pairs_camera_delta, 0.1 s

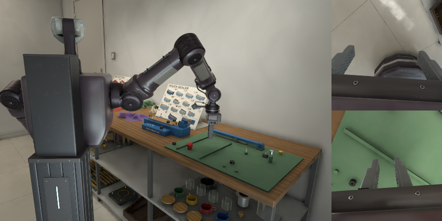R 224 124 1108, -2 97 23, 11 -23 97, 26. L -591 246 1449, -2 97 23, 100 0 7, 110. Base. Camera 1237, 2 -97 -23

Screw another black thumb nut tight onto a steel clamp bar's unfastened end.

R: position x=+29 y=+16 z=-41 rotation rx=+0.0 ry=-7.1 rz=-1.8 | L: position x=+0 y=+0 z=+0 rotation rx=+0.0 ry=+0.0 rz=+0.1 | base forward=+0 left=+0 turn_left=+0.0
